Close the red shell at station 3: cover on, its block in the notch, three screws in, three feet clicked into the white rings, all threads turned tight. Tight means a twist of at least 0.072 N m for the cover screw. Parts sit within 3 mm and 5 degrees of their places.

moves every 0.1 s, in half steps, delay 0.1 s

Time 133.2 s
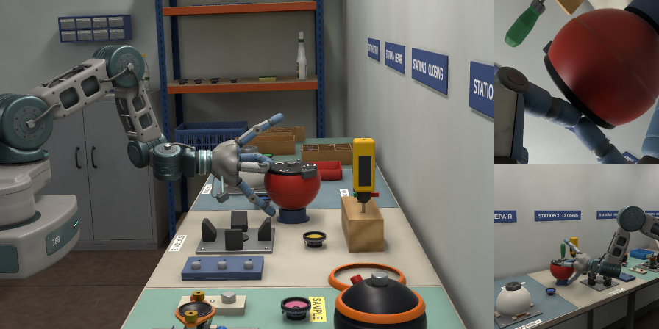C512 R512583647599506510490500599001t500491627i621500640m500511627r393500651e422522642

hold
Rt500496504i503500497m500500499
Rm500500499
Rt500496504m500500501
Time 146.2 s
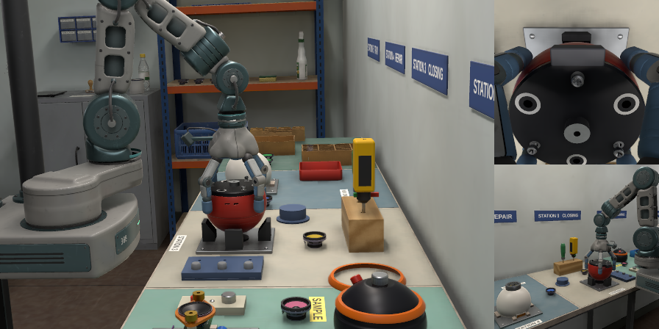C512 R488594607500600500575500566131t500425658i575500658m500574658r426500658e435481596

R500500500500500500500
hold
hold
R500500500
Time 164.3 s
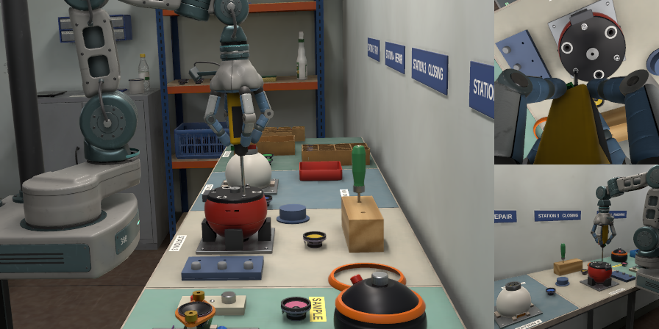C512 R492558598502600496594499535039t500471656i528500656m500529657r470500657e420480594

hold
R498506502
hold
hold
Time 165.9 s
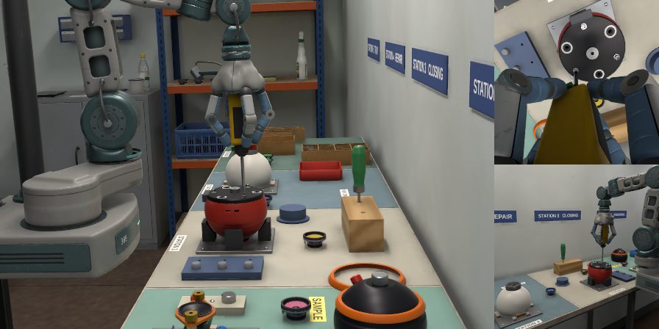C512 R492558597502600498594499534039t500471656i528500656m500529657r470500657e421480593

hold
R497504504506502503500
hold
hold
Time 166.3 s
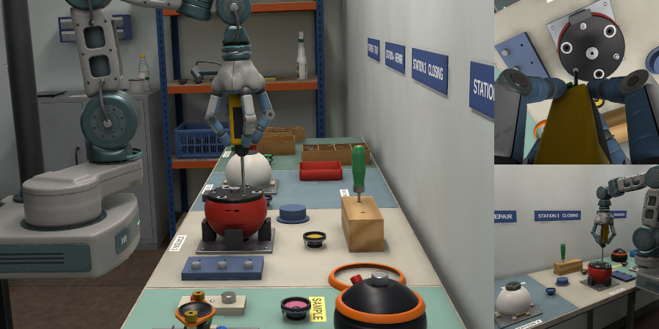C512 R492558597501600499595499532039t500471656i528500656m500529657r470500657e421480594

R497504504504500503500
hold
hold
hold
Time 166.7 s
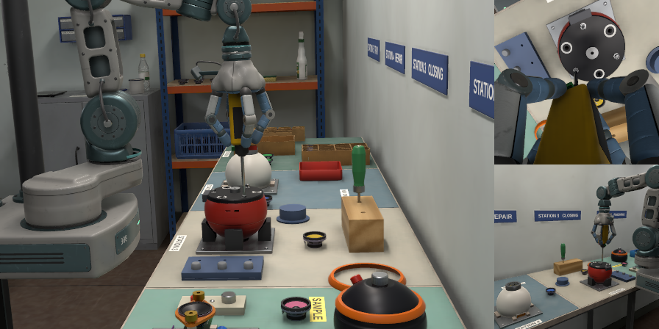C512 R492559597501600498595499532039t500471656i528500656m500529657r470500657e421480594

hold
R500498500500500500500
hold
hold
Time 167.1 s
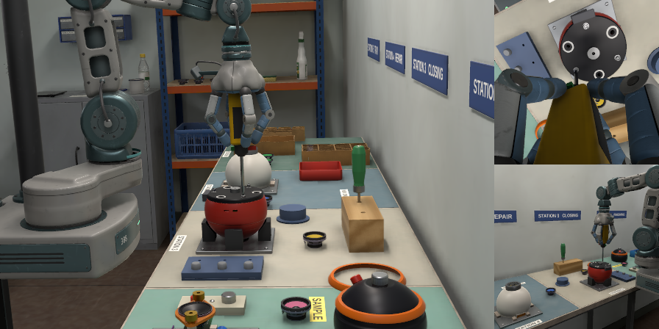C512 R492558597501600497594500533039t500471656i528500656m500529656r471500657e421480594

hold
hold
R500498500502498498500
R498496500500494500500
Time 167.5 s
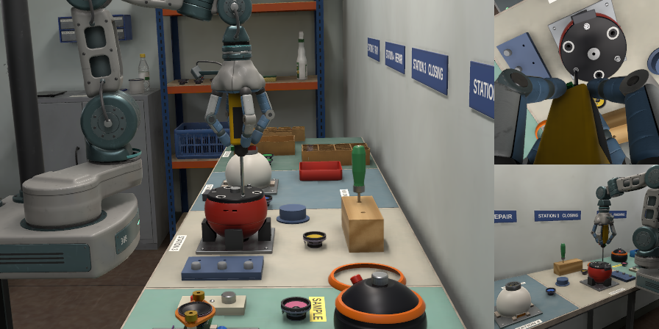C512 R492558597501600497594500533039t500471656i528500657m500529656r471500657e421480594

R498488500
R496480501502498498500
R487474508
R474472517502500500500
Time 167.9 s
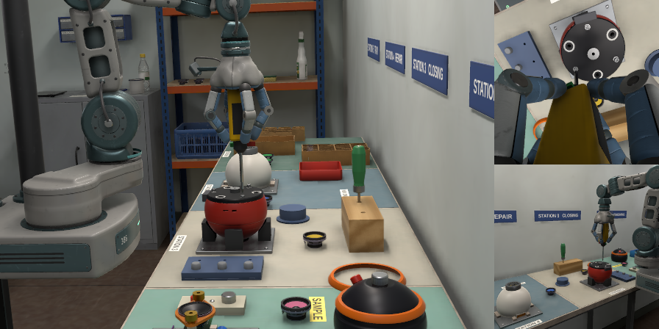C512 R491556597501600498594500535039t500471656i528500657m500529657r471500657e420480593

R458478531
R444488539502500500500
R442498541
R451504534504500503500
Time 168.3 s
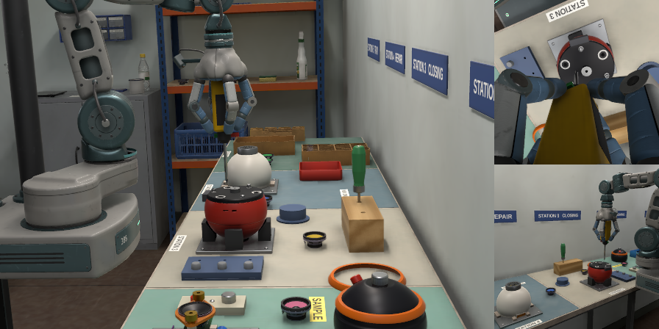C512 R482552605501600499593499536039t500471656i528500657m500529657r471500657e411481593

R469508522
R484512512
R493508505
hold
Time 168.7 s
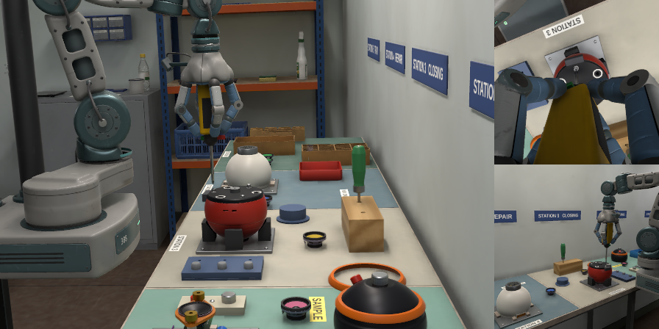C512 R475555609500600500593500536039t500471656i528500657m500529657r471500657e406482592

hold
hold
Rm501459473
R502500498
R504502497
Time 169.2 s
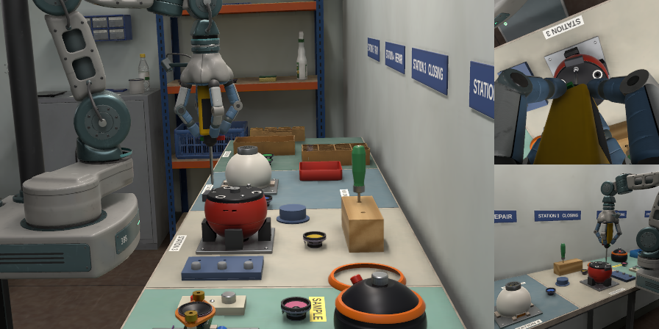C512 R476555609500600500593500536039t500471656i528500657m500529657r471500657e406482592

R504504499
R502506500
R500506500
R500506498
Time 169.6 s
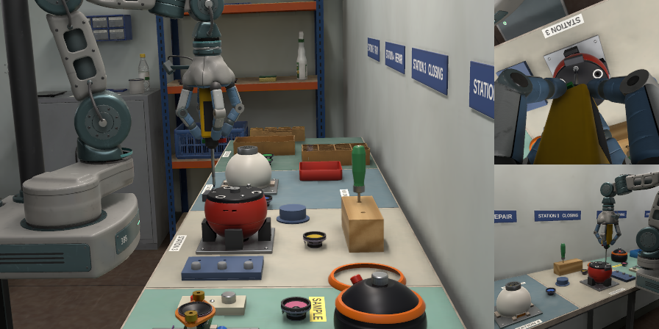C512 R476556609500600501593500536039t500471656i528500657m500529657r471500657e406482593

R502508498
R504508499
R510510499
R514514498
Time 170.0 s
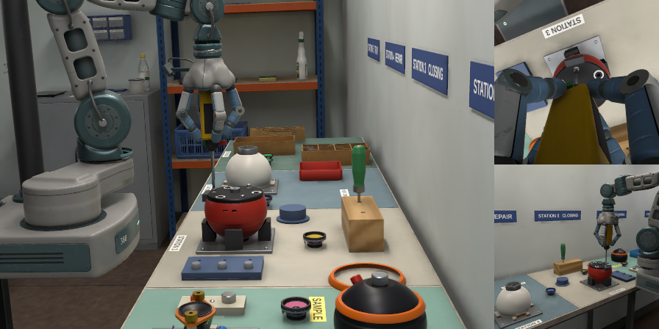C512 R477557609499600501593500536039t500471656i528500656m500529656r471500657e408482593

R516516498498502498500
hold
R510516499
hold
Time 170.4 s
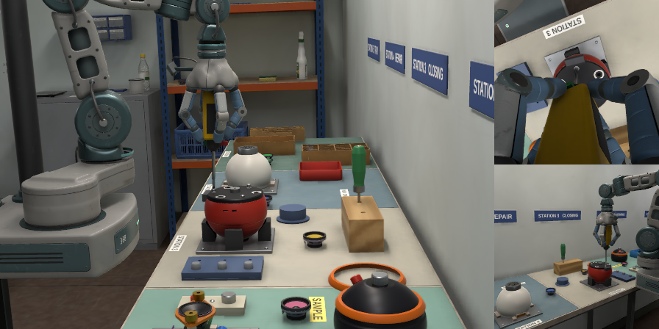C512 R477557609497600500593503536039t500471656i528500657m500528656r471500656e410481593

R508516499
R508516499
hold
hold
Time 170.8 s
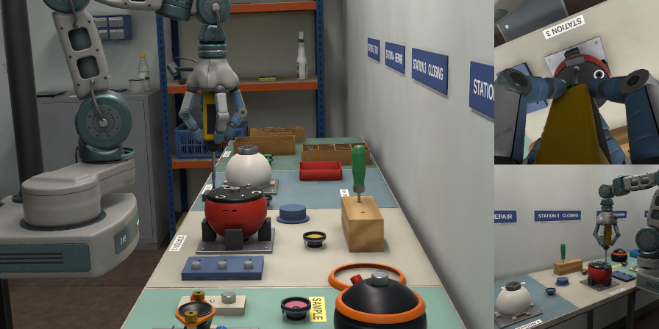C512 R478558609497600501593503536039t500471656i528500657m500528656r471500656e411481593

R508516499
hold
R508516501
hold
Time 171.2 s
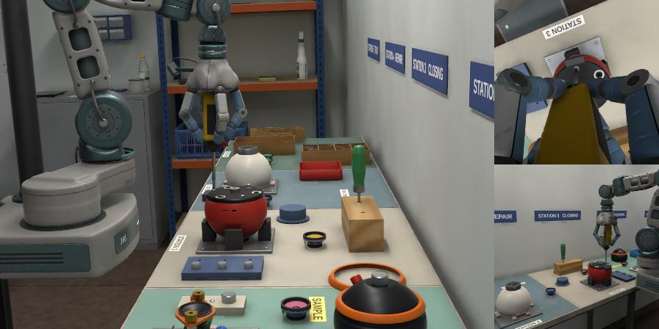C512 R478558609497600501593503536039t500471656i528500657m500528656r471500656e411481593

hold
R508516499
hold
R508516499
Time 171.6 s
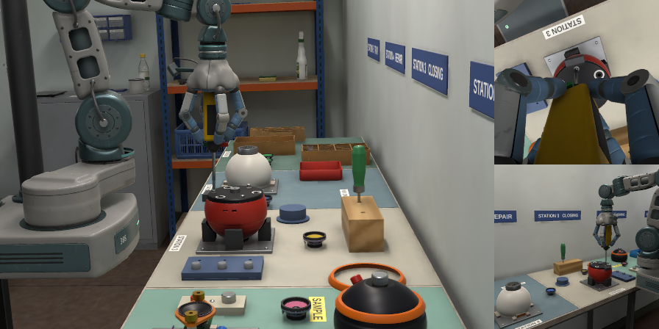C512 R478558608497600501593503536039t500471656i528500657m500528656r471500656e411481593

hold
R508516501
R504514501
R500508502
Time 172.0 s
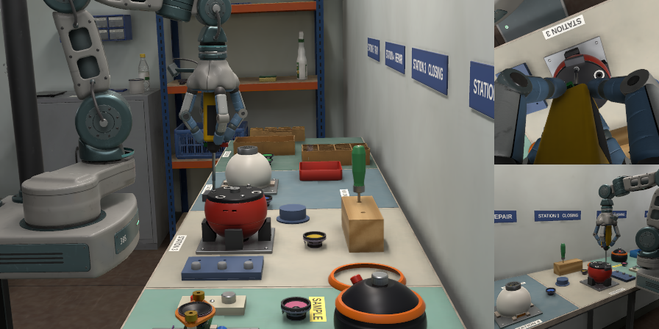C512 R478558608497600501593503535039t500471656i528500657m500528656r471500656e411481593

R498506502
hold
hold
hold
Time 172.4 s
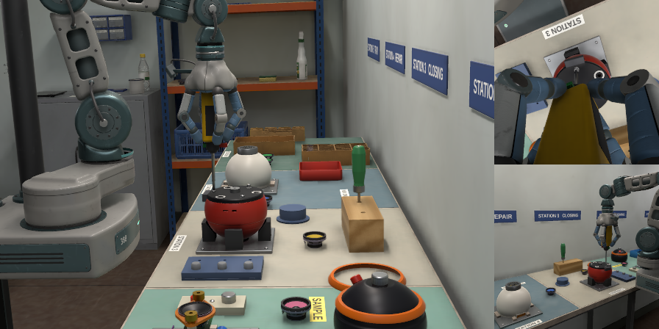C512 R477558609499600500594501535039t500471656i528500657m500528656r471500657e409482593

hold
hold
hold
hold
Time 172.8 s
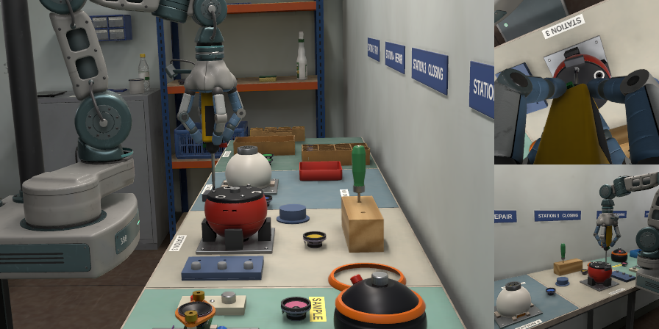C512 R477558609499600500594501535039t500471656i528500657m500528656r471500657e409482593

R504502499
hold
hold
hold
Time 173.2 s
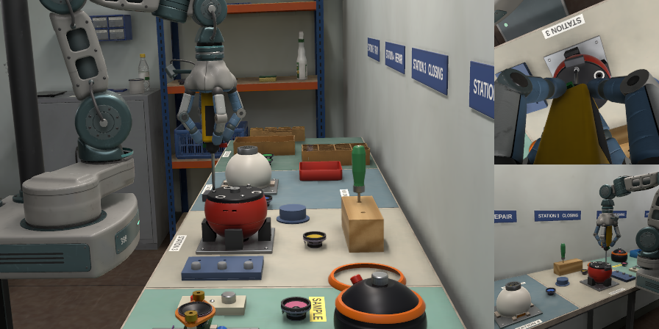C512 R477558609499600500594501535039t500471656i528500657m500528656r471500657e408482593

R504502499499502496500
hold
hold
R500498500500500500500
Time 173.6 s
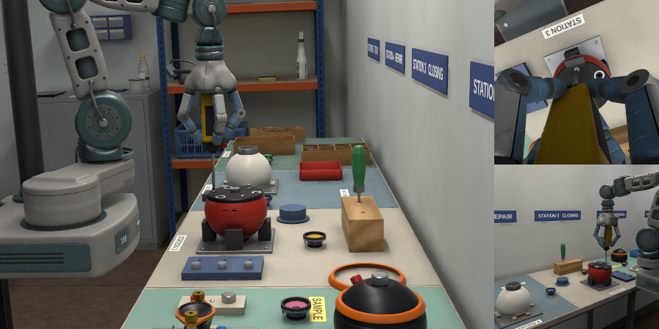C512 R477558609499600500594501535039t500471656i528500657m500528656r471500657e408482593

hold
hold
hold
hold
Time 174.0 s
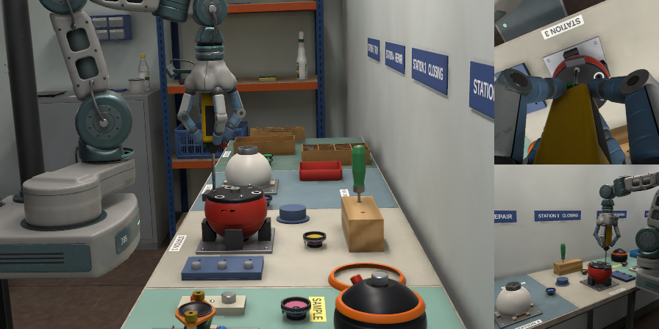C512 R477558609499600501593501536039t500471656i528500657m500529656r471500657e408482593

R502498498500498500500
R500498500500494500500
R500490500
R502480502
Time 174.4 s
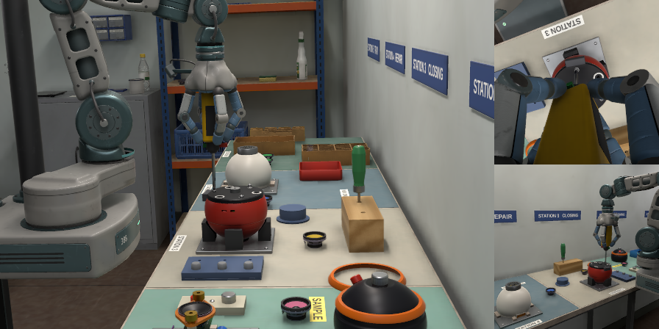C512 R477558609498600501592501538039t500471656i528500657m500529656r471500657e408482593

R513472506
R529472510498502500500
R552480519498502498500
R565490525498502498500
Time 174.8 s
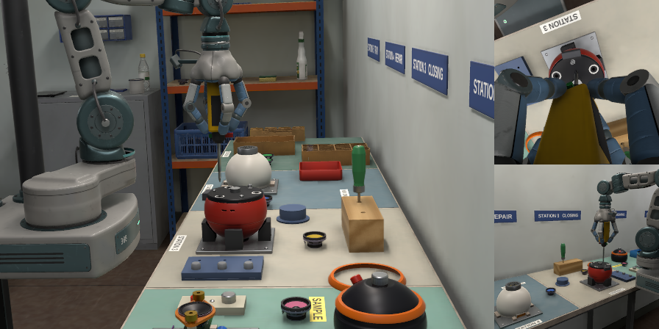C512 R481553611499600500593501537039t500471656i528500657m500529656r471500657e411481593

R564500523500504498500
R554506519
R535510513500502498500
R519512507
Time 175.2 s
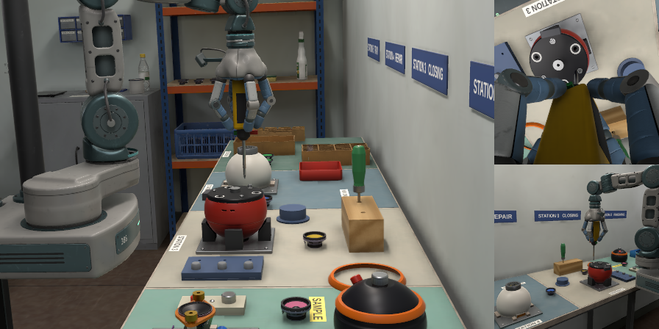C512 R494553615500600500593500536039t500471656i528500657m500529656r471500657e425480595

hold
R500500500
hold
R500498500
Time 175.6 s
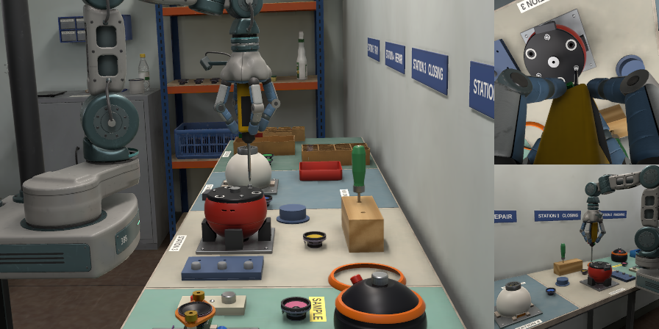C512 R496555616500600500594500535039t500471656i528500657m500529656r471500657e427480595

hold
R500502500
R498504500
R498504500
R500504500
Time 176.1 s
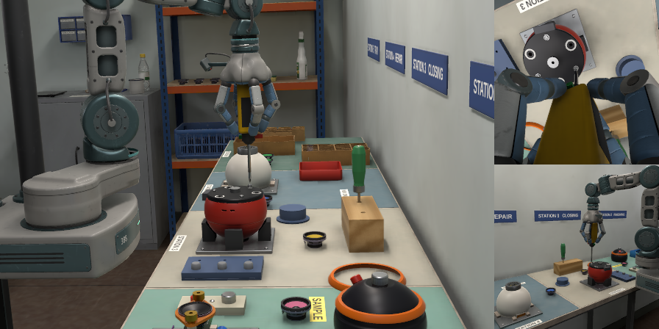C512 R496556616500600500594500535039t500471656i528500657m500529656r471500657e427480595

R500506500
R498508498
R495508495
R493510491
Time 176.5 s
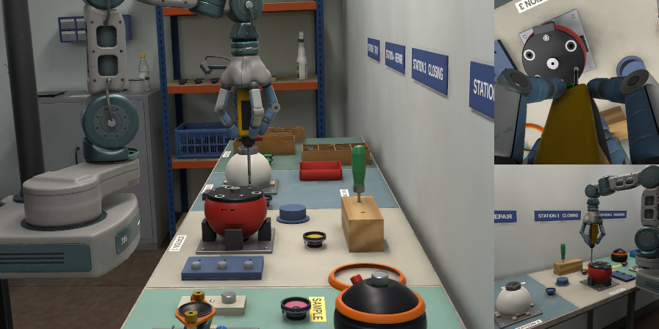C512 R496557616500600500594500535039t500471656i528500657m500529656r471500657e427480595

R490516487
R486520484
R488522486
hold
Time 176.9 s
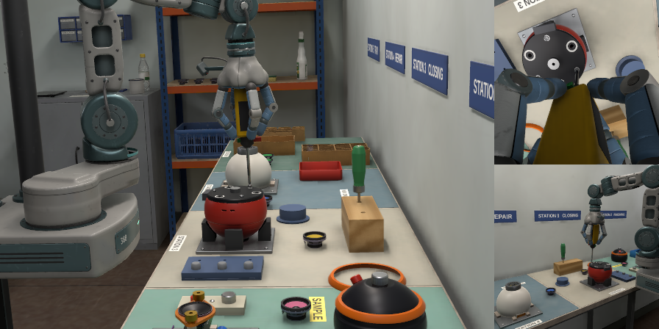C512 R495557615503600502593496536038t500471656i528500657m500529656r471500656e424480595

hold
hold
hold
hold
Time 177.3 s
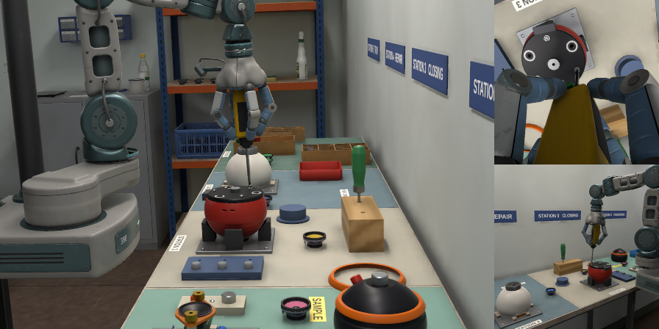C512 R494558615504600503593495536038t500471656i528500657m500529656r471500656e423480594

hold
R493522493
hold
hold
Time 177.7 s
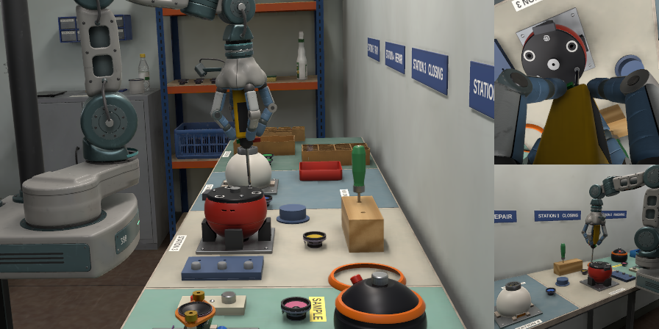C512 R494558615504600503593495536038t500471656i528500657m500529656r471500656e423480594

hold
hold
hold
R495522493
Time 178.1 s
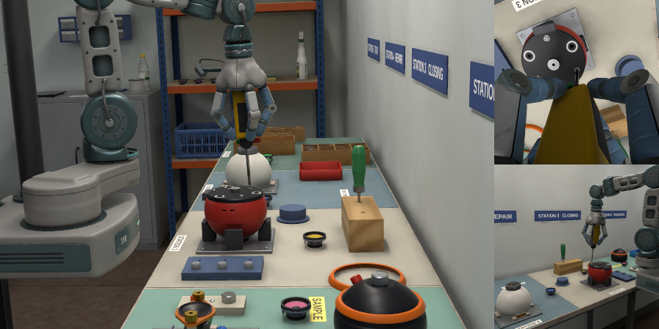C512 R494558615504600503593495536038t500471656i528500657m500529656r471500656e423480594

hold
hold
hold
hold
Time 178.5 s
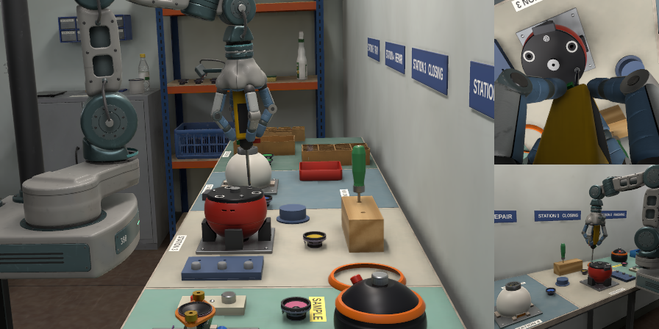C512 R494558615504600503593495536038t500471656i528500657m500529656r471500656e424480594

R498514498
R504508503
R502506502
R500506500495500505500
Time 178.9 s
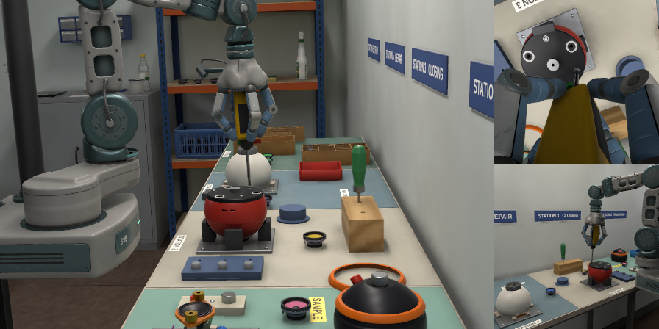C512 R495558615502600502594497535038t500471656i528500656m500529656r471500657e426480595

hold
hold
hold
hold
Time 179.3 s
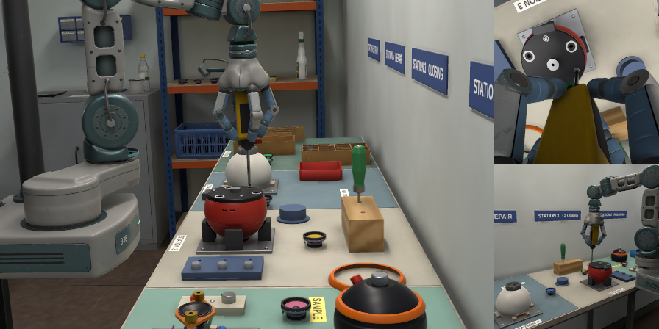C512 R495558615501600501594498535038t500471656i528500657m500529656r471500657e426480595

hold
hold
hold
R498504498
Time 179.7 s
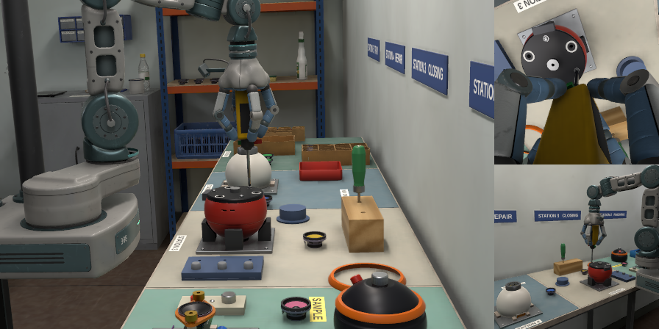C512 R495559615501600501593498535038t500471656i528500656m500529656r471500657e426480595

hold
R496504497497502504500
R500498500500500500500
hold
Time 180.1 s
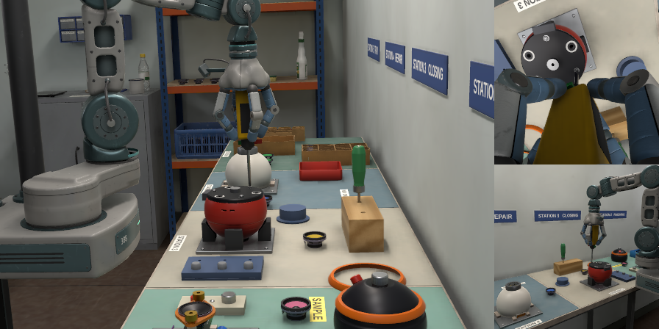C512 R495559615501600501594498535038t500471656i528500656m500529656r471500657e426480595

hold
hold
hold
hold
